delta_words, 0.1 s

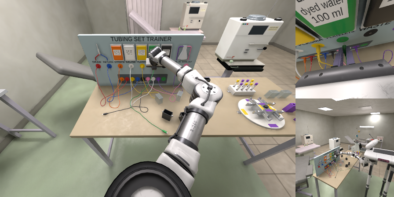R 45 417 754, 0 74 67, 100 0 -1, 10. Base. Head 0 45. Camera 626, 0 71 71, 100 0 0

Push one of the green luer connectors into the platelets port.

R left 1 away 8 close 10 E501500
